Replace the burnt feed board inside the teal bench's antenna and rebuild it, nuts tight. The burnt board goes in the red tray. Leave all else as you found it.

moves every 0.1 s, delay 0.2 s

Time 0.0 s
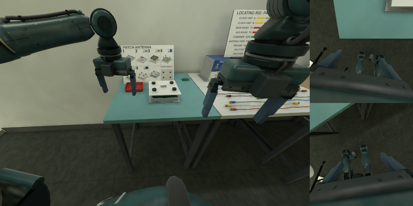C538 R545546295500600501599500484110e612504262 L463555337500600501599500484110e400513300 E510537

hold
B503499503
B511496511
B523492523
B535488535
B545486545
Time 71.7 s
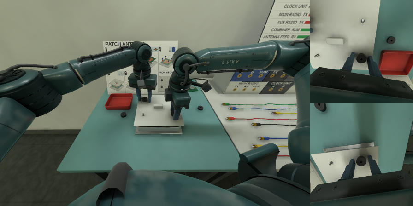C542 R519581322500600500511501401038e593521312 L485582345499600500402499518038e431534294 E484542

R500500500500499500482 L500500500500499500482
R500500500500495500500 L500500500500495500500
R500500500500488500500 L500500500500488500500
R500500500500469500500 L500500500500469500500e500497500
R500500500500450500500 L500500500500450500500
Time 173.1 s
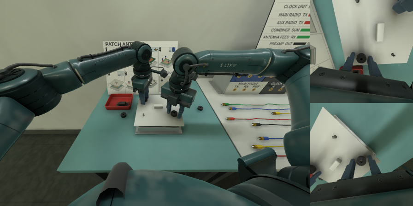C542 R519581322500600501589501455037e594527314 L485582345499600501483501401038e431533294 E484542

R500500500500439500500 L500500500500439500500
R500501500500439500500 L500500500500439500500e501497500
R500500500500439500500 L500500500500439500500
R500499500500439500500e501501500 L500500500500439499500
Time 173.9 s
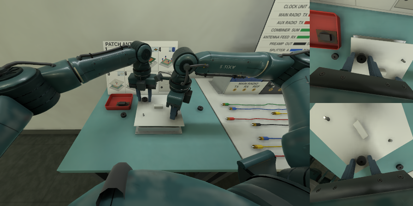C542 R519581322500600501532500595037e594531314 L485581345499600501600501497038e431532293 E484542

R500501500500500500500
hold
R500500500
R500500500500501500483 L500500500500501500482
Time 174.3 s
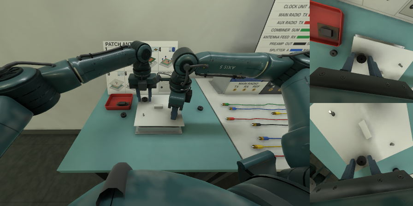C542 R519581322500600501527500596037e594531314 L485581345499600501600501502038e431533293 E484542

R500500500500505500500 L500500500500505500500
R500500500500512500500 L500500500500513500500e502497501
R500500500500531499500 L500500500500531500500
R500500500500550499500e499494500 L500500500500549500500
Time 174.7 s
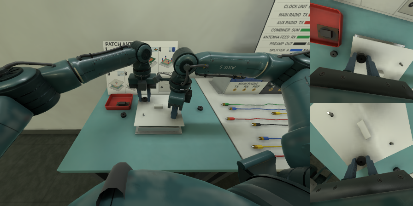C542 R519581322499600501532500595027e594531314 L485581345499600501600501497028e431533293 E484542

R500500500500559500500 L500500500500559500500
R500500500500561500500 L500500500500561500500
R500500500500561500500 L500500500500561500500e500501500
R500500500500561500500 L499500500500561500500
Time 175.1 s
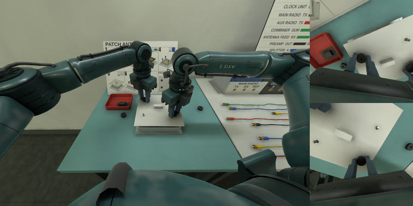C542 R519582322500600500585500552026e594530314 L485582345499600501574501433027e431533294 E484542

R500500500500561500500e499495499 L499500500500562500500
R500500500500562499500 L499500500500561500500e499499499
R500500500500562499500 L499500500500561500500
R500500500500561500500e499495499 L499500500501561500500
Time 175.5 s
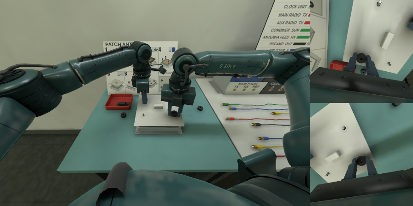C542 R519582322500600500594500467026e594528314 L485582345499600500495500400027e431534294 E484542

R501500500500561499500 L499500500501561500500
R501500500500557499500 L499500500500557500500
R501500500500537499500 L500500500500537500500
hold
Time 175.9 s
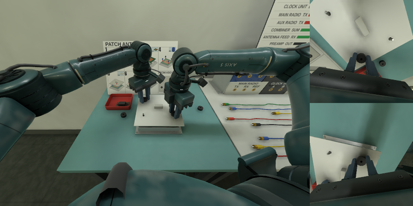C542 R519582322500600500535500406026e594526314 L485582345499600500421500439027e431534294 E484542

R501500500500502500500
R501500500500500500500 L499500500501500500500
hold
hold
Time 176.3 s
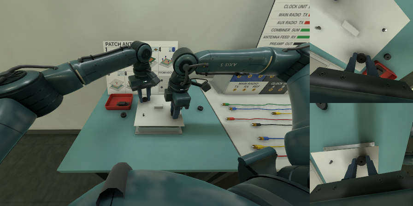C542 R519582322499600500513500401026e594526314 L485582345499600500409499458027e432535294 E484542

R500500500500500500500 L500500500500500500500
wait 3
R500500500500495500511 L500500500500495500511
R501500500500486500500 L500500500500487500500
R501500500500468500500 L500500500500469500500
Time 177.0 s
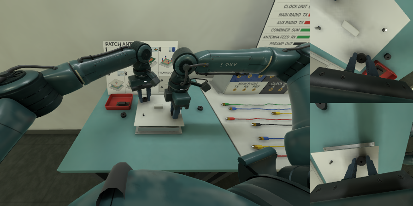C542 R519582322499600500513500401028e594526314 L485582345499600501409499458027e431535294 E484542

R500500500500450500500 L500500500500451500500
R499500500500441500500e499502501 L500500500500441500500e500498500
R500500500500439500500 L500500500500439500500
R500500500500439500500 L500500500500439500500
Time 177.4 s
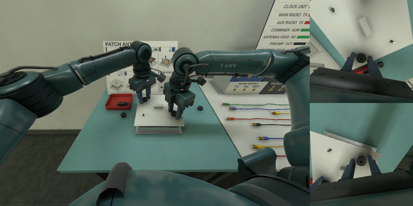C542 R519581322500600500562501421037e594528314 L485582345499600501443500418038e431535294 E484542

R500500499500439500500 L500500500500439500500e500500500
R500500500500439500500 L500500500500439500500
R500500500500439500500 L500500500500439500500e501496500
R500500500500439500500e500501500 L500501500499439500500
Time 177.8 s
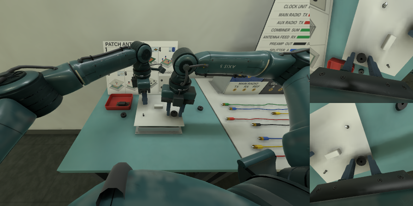C542 R519582322500600501600500498037e594529314 L485582345499600501527501404038e431535294 E484542

R500500500500439500500 L500500500500439500500
R500500500500439500500 L500499500500439500500
R500500500500443500500 L500500500500443500500
R500500500500463500500 L500500500500463500500
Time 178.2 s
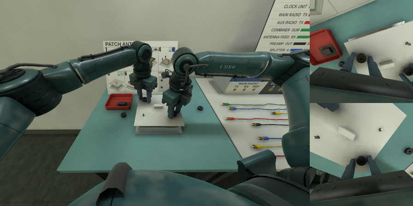C542 R519581322500600501565500576037e594530314 L485582345499600501591502459038e432534294 E484542

R500500500 L500500500500485500500
hold
R500500500500500500500
hold
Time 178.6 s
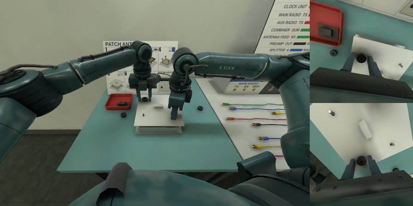C542 R519581322500600501527499596037e594532315 L485581345499600500600501503038e432534294 E484542

hold
R500500500500505500483 L500500500500505500483
R500500500500513500500e501496499 L500500500500513500500
R500500500500532500500 L500500500500532500500e500499500
R500500500500550500500 L500500500500550500500
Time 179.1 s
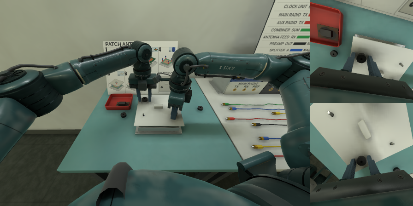C542 R519581322500600501532500595030e594532315 L485581345499600500600501497032e432534294 E484542

R500500500500559500500 L500500500500559500500e500498500
R500500500500561500500 L500500500500561500494
R500500500500561500500 L500500500500561500500
R500500500500561500500e500495499 L500500500500561500500
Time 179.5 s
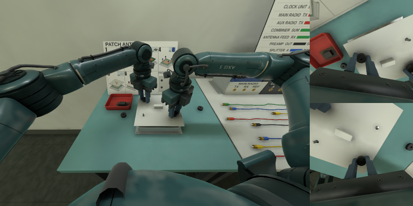C542 R519582322500600501586500552025e594530314 L485582345499600501574501433026e432534294 E484542

R500500500500561500500 L500500500500561500500e500498500
R500500500500561499500 L500500500500561500500
R500500500500561500500 L500500500500561500500
R500500500500561500500e500495499 L500500500500561500500
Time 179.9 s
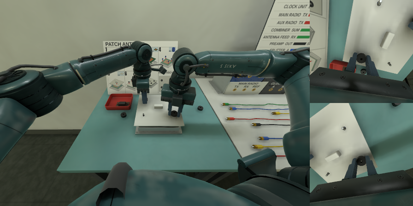C542 R519582322500600501594501467025e594529314 L485582345499600501496501400026e432534294 E484542

R500500500500561500500 L500500500500561500500
R500500500500557500500 L500500500500557500500e500499500
R500500500500537500500 L500500500500537500500
R500500500500515500500 L500500500500515500500
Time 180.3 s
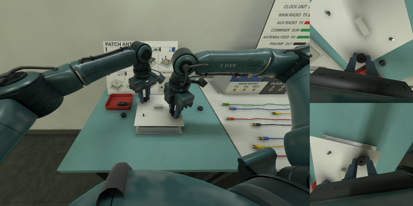C542 R519582322500600501535501406025e594527314 L485582345499600501421500439026e432535294 E484542

hold
hold
R501500500500495500513 L500500500500495500512
R501500500500487500500 L500500500500487500500
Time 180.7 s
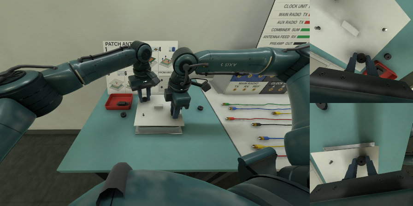C542 R519581322500600501513501401025e594526314 L485581345499600501409499459026e431534294 E484542

R500500500500468500500 L500500500500468500500
R499500500500450500500e499501501 L500500500500450500500
R500500500500441500500 L500500500500441500500
R500500500500439500500 L500500500500439500500e499497499
